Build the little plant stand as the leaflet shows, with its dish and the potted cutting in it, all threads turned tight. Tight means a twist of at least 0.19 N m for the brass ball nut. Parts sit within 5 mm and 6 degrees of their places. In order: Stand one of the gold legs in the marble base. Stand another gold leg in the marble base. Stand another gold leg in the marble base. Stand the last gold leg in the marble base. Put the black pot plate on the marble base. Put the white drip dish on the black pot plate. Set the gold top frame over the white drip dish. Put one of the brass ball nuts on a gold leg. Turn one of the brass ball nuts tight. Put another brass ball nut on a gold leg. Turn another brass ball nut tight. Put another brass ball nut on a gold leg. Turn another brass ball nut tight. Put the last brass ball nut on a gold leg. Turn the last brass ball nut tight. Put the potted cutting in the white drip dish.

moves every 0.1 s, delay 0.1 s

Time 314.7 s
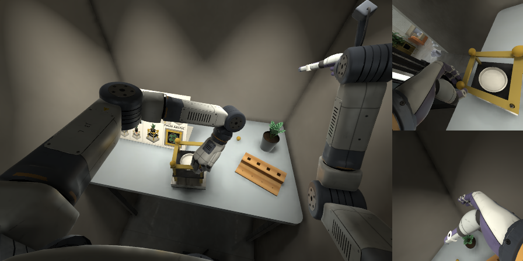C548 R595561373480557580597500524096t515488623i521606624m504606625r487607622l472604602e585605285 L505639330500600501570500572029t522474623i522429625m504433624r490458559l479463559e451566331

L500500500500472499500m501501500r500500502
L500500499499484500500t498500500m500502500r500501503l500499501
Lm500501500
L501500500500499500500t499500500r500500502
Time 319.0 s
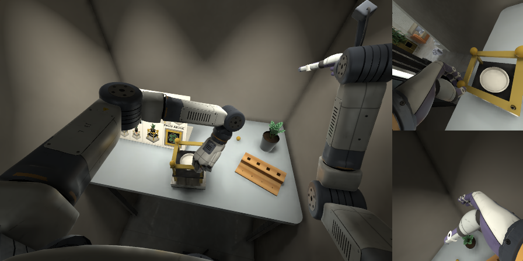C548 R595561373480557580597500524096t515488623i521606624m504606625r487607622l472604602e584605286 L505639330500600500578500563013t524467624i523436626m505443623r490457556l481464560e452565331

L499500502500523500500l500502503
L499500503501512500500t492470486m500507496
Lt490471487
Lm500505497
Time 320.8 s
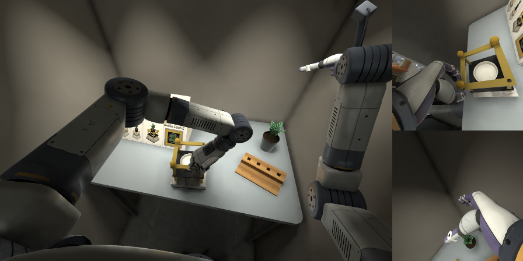C548 R595561373480557580597500524096t515488623i521606624m504606625r487607622l472604602e585605285 L505639330500600500595500531035t516478624i523428625m507428625r490459564l478461560e456563331

L500499501
Lr500501501
hold
hold
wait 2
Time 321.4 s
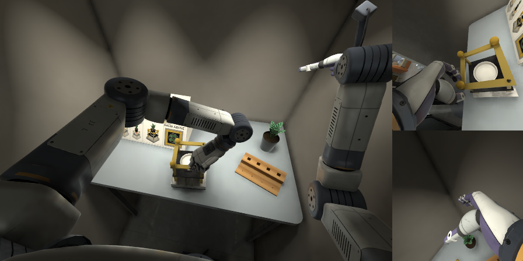C548 R595561373480557580597500524096t515488623i521606624m504606625r487607622l472604602e585605285 L505638330500600500595500531035t516478625i523428625m506428625r490460566l478461560e456563331

L500501500
hold
L500501500
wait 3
R500496500e500496500 L500495500e501494500
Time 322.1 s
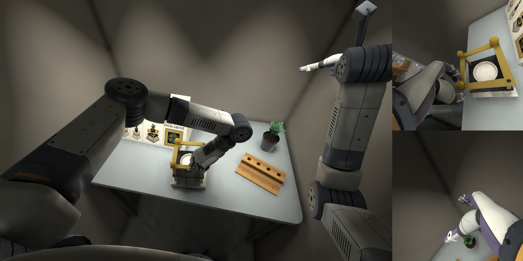C548 R595561373480557580597500524096t515488623i521606624m504606625r487607622l472604602e585605285 L505639330500600500595500531035t516478625i523428625m506428625r490460566l478461560e456563331

R500488500e500488500 L500487500e501486500
R500479500e500480501 L500479500e500480500
R500474499e500476503 L500474500e499477500
R500475499e500476502 L500475500e499477500
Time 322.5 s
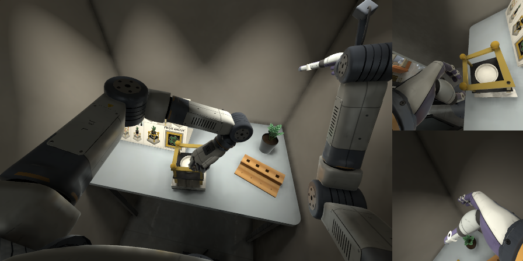C548 R595560373480557580597500524096t515488623i521606624m504606625r487607622l472604602e585604286 L505637331500600500595500531035t516478625i523428625m506428625r490460566l478461560e456562331

R500478500e500478500 L500479500e500479500
R500478501e500478500 L500479500e500478500
R500479500e500479500 L500479500e500478500
R500482500e500481498 L500482500e501480500
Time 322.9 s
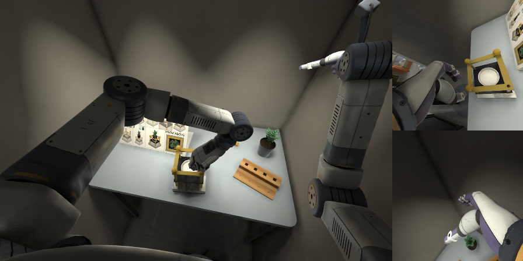C548 R595559373480557579597500524096t515488623i521606624m504606625r487607622l472604602e585605286 L505637330500600500595500531035t516478625i523428625m506428625r490460566l478461560e456563331

R500489500e500487496 L500489500e501486499
hold
R500501500 L500500500
hold
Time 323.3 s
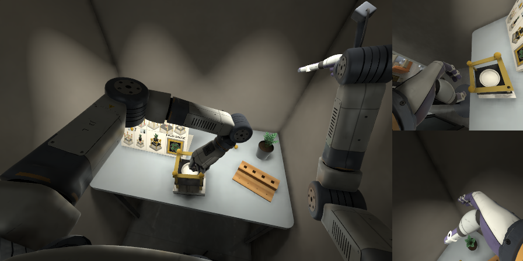C548 R595561373480557580597500524096t515488623i521606624m504606625r487607622l472604602e585605285 L505639331500600500595500531035t516478625i523428625m506428625r490460566l478461560e456563331

hold
hold
R498507491500499500500
R496518482
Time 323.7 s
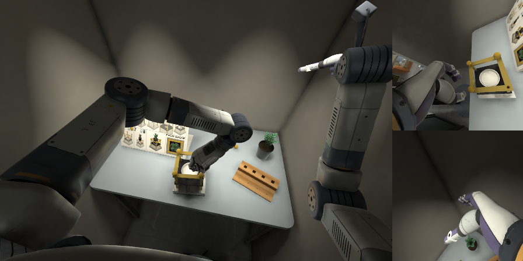C548 R595561373480557580597500524096t515488623i521606624m504606625r487607622l472604602e585605285 L505639330500600500595500531035t516478625i523428625m506428625r490460566l478461560e456563331

R493532476
R491542475499499500500
R489547475499498500500e495533457
R488548475499498500500e495531453
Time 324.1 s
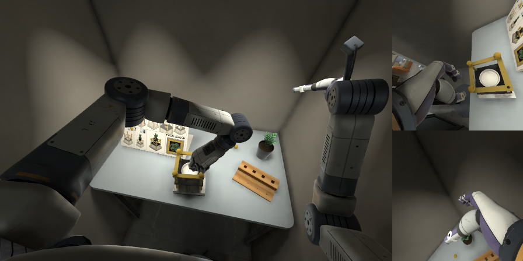C548 R592576363479558579597500526096t515488623i521606624m504606625r487607622l472604602e583616274 L505639331500600500595500531035t516478625i523428625m506428625r490460566l478461560e456563331

R488548474499498500500e493528450
R488547473499498500500e492525448
R488547472499498500500e491521445
R488546472499498500500e491517445
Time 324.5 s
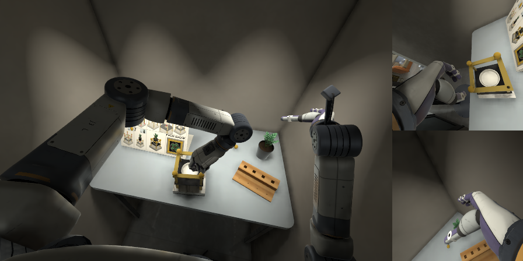C548 R587596352477559577596500528096t515488623i521606624m504606625r487607622l472604602e580628253 L505639330500600500595500531035t516478625i523428625m506428625r490460566l478461560e456563331

R488547471499498499500e491513442
R488546470499497499500e491508442
R487545470498497500500e490503442
R487545469498497500500e490499443
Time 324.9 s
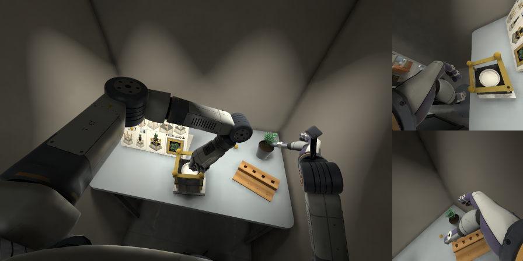C548 R581616339475560576595500532096t515488623i521606624m504606625r487607622l472604602e577634228 L505639330500600500595500531035t516478625i523428625m506428625r490460566l478461560e456563331

R487544468499497500500e490495443
R488543467499497500500e490491446
R488543466498497499500e489488449
R487543466498497499500e488485452
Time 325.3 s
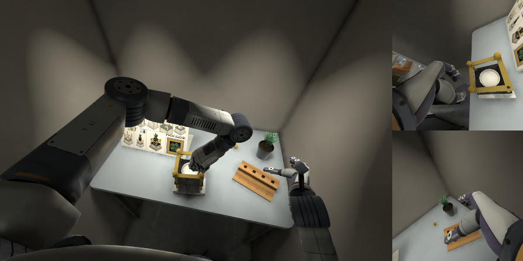C548 R576635325472562573593500536096t515488623i521606624m504606625r487607622l472604602e572632205 L505639331500600500595500531035t516478625i523428625m506428625r490460566l478461560e456563331

R487542465498497500500
R487542465498496500500
R487541464498496499500
R488540464498496499500e486481466
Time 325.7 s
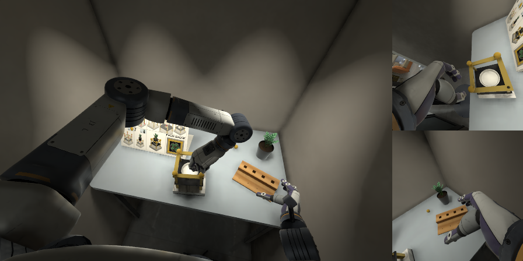C548 R570653310469564570591500541096t515488623i521606624m504606625r487607622l472604602e567625185 L505639331500600500595500531035t516478625i523428625m506428625r490460566l478461560e456563331

R488540462498496499500e494480470
R488538462498496499500e498481474
R487538461498495499500e493482477
R487537462498495499500e480484480
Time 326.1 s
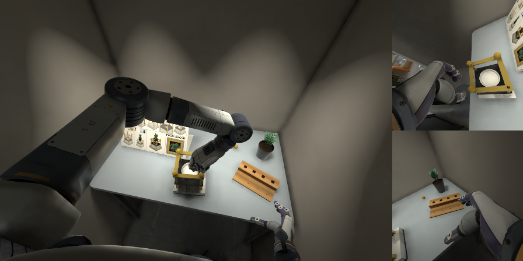C548 R564671292465567566588500547096t515488623i521606624m504606625r487607622l472604602e562615170 L505639330500600500595500531035t516478625i523428625m506428625r490460566l478461560e456563331

R487536462498495499500
R488534463497495499500
R490528469497495499500
R493520478498495499500
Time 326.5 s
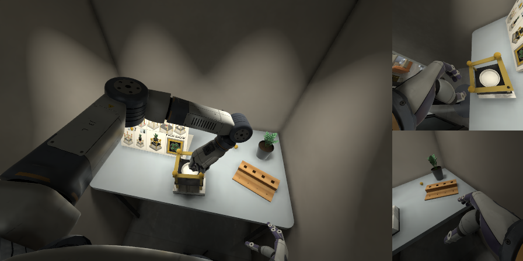C548 R559686276461570560584500554096t515488623i521606624m504606625r487607622l472604602e549610165 L505639331500600500595500531035t516478625i523428625m506428625r490460566l478461560e456563331

R497511488
hold
hold
hold
B500500499
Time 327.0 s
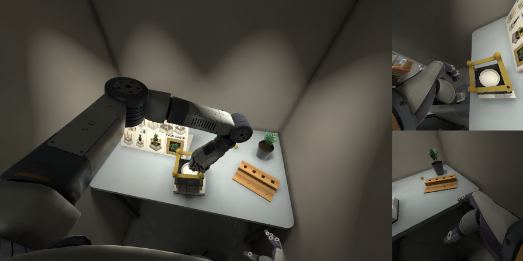C548 R558689273460570559583500556096t515488623i521606624m504606625r487607622l472604602e546609164 L505639330500600500595500531035t516478625i523428625m506428625r490460566l478461560e456563331

B500500490
B500500473
B500500456
B500500445
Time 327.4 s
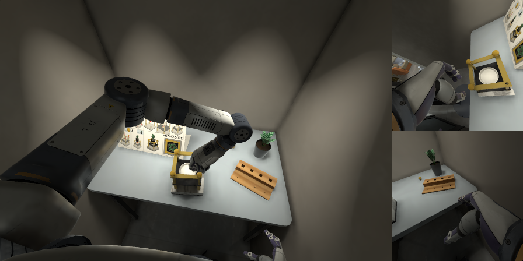C548 R559688273460571559583500556096t515488623i521606624m504606625r487607622l472604602e547609164 L505639330500600500595500531035t516478625i523428625m506428625r490460566l478461560e456563331

B500500440
B500500443
B500500454
B500500468
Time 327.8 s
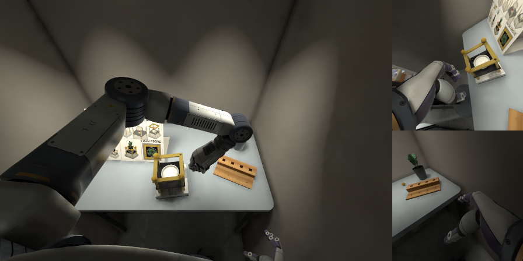C548 R558688273460570559583500556096t515488623i521606624m504606625r487607622l472604602e545609164 L505639330500600500595500531035t516478625i523428625m506428625r490460566l478461560e457563331

B500500486
hold
hold
hold
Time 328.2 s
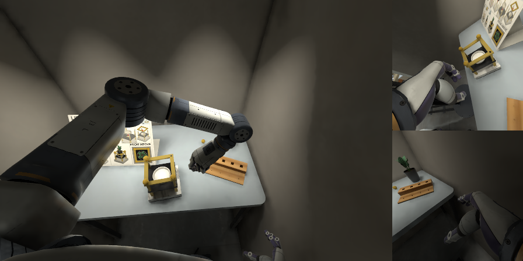C548 R558688273460570559583500556096t515488623i521606624m504606625r487607622l472604602e546609164 L505639330500600500595500531035t516478625i523428625m506428625r490460566l478461560e456563331

hold
hold
hold
hold
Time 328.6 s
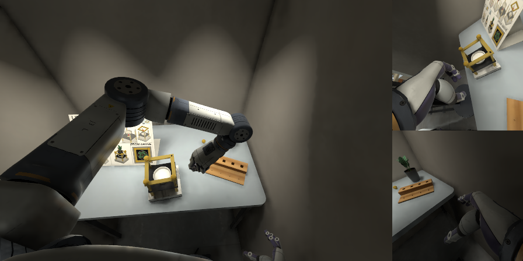C548 R558688273460570559583500556096t515488623i521606624m504606625r487607622l472604602e546609164 L505639331500600500595500531035t516478625i523428625m506428625r490460566l478461560e456563331

hold
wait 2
L500497500501495499500t499503500i500497500m500497500
L500495501502490499500
L499493504503486498500
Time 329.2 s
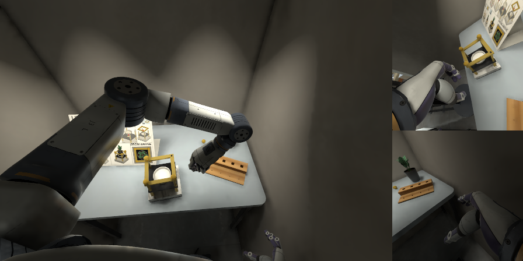C548 R558688273460570559583500556096t515488623i521606624m504606625r487607622l472604602e546609164 L505638331501600501593499536038t515479625i523426625m506427625r490460566l478461560e454562331

L500493505504484496500t500501500
L500493507505483495500
L500493508505482495500
L500494510504482494500
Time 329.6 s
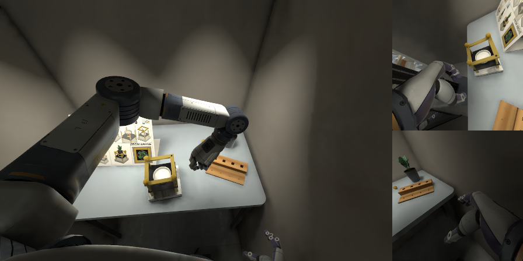C548 R558688273460570559583500556096t515488623i521606624m504606625r487607622l472604602e546609164 L505635333505600508582491556041t515481625i523425625m506425625r490460566l478461560e449562331

L500495511504482494500e485496501
L500496512504482494500
L500496512504482493500
L500496512504482493500
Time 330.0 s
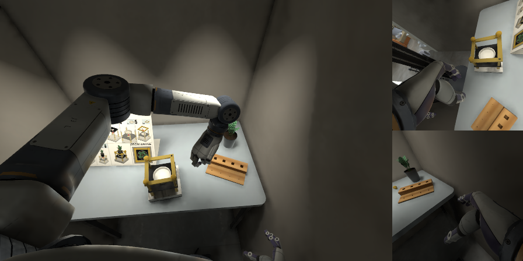C548 R558688273460570559583500556096t515488623i521606624m504606625r487607622l472604602e546609164 L505633338510598515566482573041t515481625i523425625m506425625r490460566l478461560e445561332

L500496512503482493500
L501497513502482493500
L501497514502482493500
L501498514502482493500e484499498
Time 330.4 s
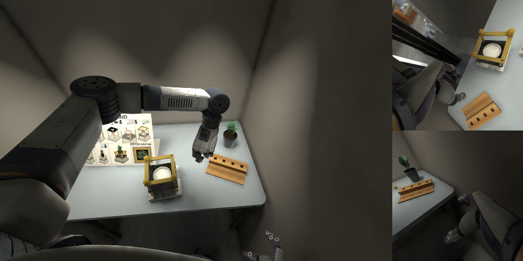C548 R558688273460570559583500556096t515488623i521606624m504606625r487607622l472604602e546609164 L506632343514596523542473587041t515481625i523425625m506425625r490460566l478461560e438562331

L500498514502483493500
L500498515501483492500
L501498515501482492500
L501498516501482492500
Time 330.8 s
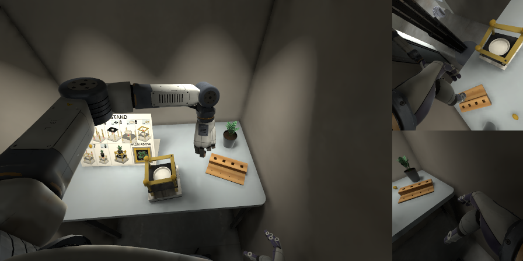C548 R558689273460570559583500556096t515488623i521606624m504606625r487607622l472604602e546610164 L506631350517594529515468593041t515481625i523425625m506425625r490460566l478461560e432562331

L501498516500482492500
L501499515499482492500
L501499515499482493500
L501499517499482493500e489501497
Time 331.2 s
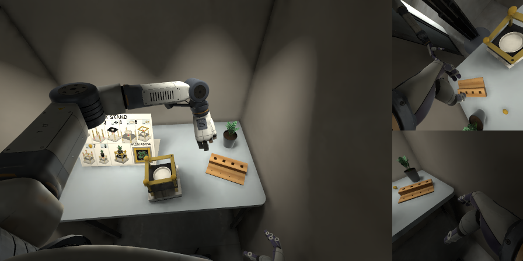C548 R558689273460570559583500556096t515488623i521606624m504606625r487607622l472604602e546609164 L507630356519592534486468594041t515481625i523425625m506425625r490460566l478461560e426565329

L501499517499483492500
L501499516498483492500
L501499516498482492500
L501499517498482492500
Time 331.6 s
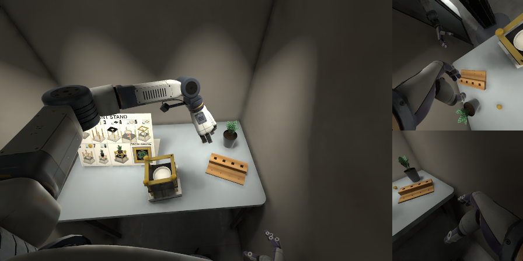C548 R558688273460570559583500556096t515488623i521606624m504606625r487607622l472604602e546609164 L507629365520591538455474586041t515481625i523425625m506425625r490460566l478461560e421567328

L501499517497483493500
L501500517496483493500
L502500517496482493500
L501500517497482493500e496504498
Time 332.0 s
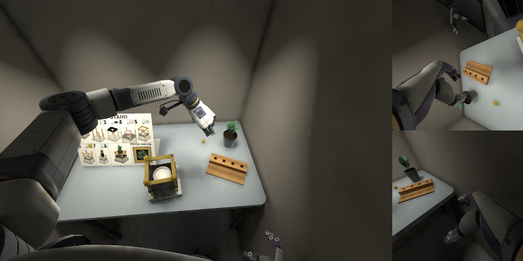C548 R558688273460570559583500556096t515488623i521606624m504606625r487607622l472604602e546609164 L508629371519590538435483574041t515481625i523425625m506425625r490460566l478461560e420569327

L501501516496482493500e497502499
L501500517496482494500
L501501517495483494500
L501500517495483494500
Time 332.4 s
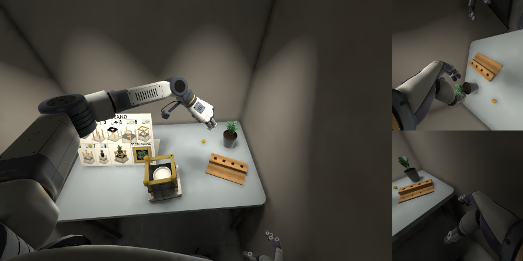C548 R558688273460570559583500556096t515488623i521606624m504606625r487607622l472604602e546609164 L508629378518591538416494554041t515481625i523425625m506425625r490460566l478461560e419570326

L501501517495482494500
L502501516495482495500
L502501516494482496500
L502501516494482496500
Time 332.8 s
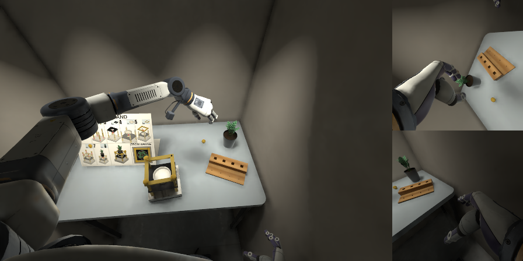C548 R558688273460570559583500556096t515488623i521606624m504606625r487607622l472604602e546609164 L508629385516592535405504531041t515481625i523425625m506425625r490460566l478461560e419572326

L502502516494482496500
L501502516494483496500e504495502
L501502516494482497500e506494503
L501501516493482497500e507495503
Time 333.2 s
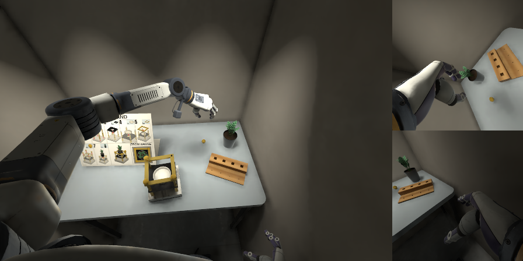C548 R558688273460570559583500556096t515488623i521606624m504606625r487607622l472604602e546609164 L509630392513595529401512505041t515481625i523425625m506425625r490460566l478461560e421572326

L502502515493482497500
L502502515493482498500
L502503515493482499500
L501504514493482499500
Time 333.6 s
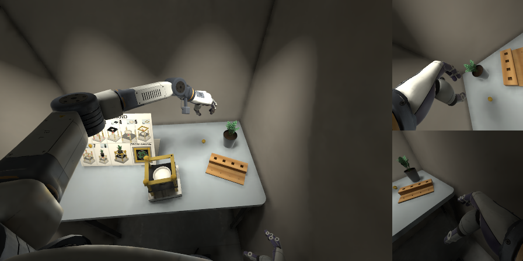C548 R558688273460570559583500556096t515488623i521606624m504606625r487607622l472604602e546609164 L510631398510597522404515477041t515481625i523425625m506425625r490460566l478461560e425570328

L501503514493482500500
L501503513493482500500
L501504512493482500500
L501505512493482501500
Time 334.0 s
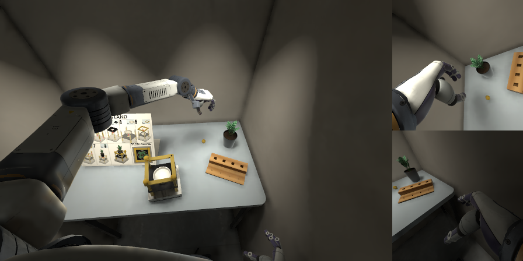C548 R558688273460570559583500556096t515488623i521606624m504606625r487607622l472604602e546609164 L510633404505599512415511448041t515481625i523425625m506425625r490460566l478461560e433567330

L501506511493482502500e521491504
L502507509494482502500
L502507508495483502500
L501507504496486501500
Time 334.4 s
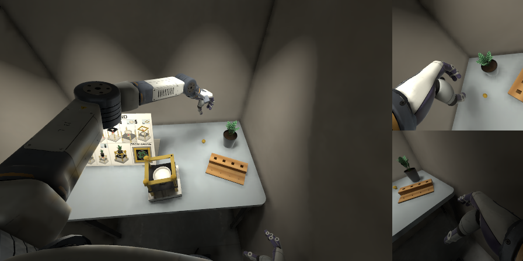C548 R558688273460570559583500556096t515488623i521606624m504606625r487607622l472604602e546609164 L510635408502600504430504429041t515481625i523425625m506425625r490460566l478461560e439565331

L500505502498489501500
L499503501
hold
L500501500500500500500
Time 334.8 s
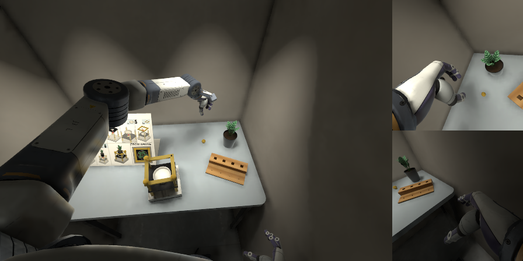C548 R558688273460570559583500556096t515488623i521606624m504606625r487607622l472604602e546609164 L510637409500600500442500419041t515481625i523425625m506425625r490460566l478461560e443564331

hold
hold
hold
R500501500 L500501500
R500505500e499504500 L500504500e501503500
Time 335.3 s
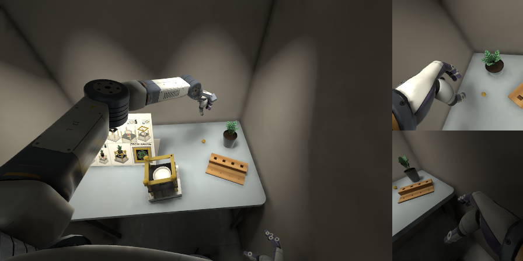C548 R558688273460570559583500556096t515488623i521606624m504606625r487607622l472604602e546609164 L510638409500600500442500419041t515481625i523425625m506425625r490460566l478461560e443564331

R500510500e500510500 L500510500e501509500
R500515500e501515499 L500515500e500515500
R500519500e500519500 L500519500e501519500
R500524500e497522502 L500524500e502523500
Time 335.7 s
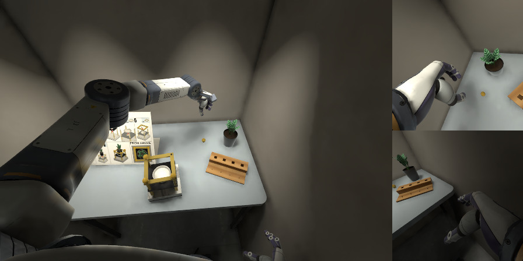C548 R558689273460570559583500556096t515488623i521606624m504606625r487607622l472604602e546611165 L510638409500600500442500419041t515481625i523425625m506425625r490460566l478461560e444565331

R500525500e495523503 L500525500e502524500
R500523500e498522501 L500523500e501522500
R500522500e500522500 L500522501e501522500
R500522500e501522500 L500522500e501522500
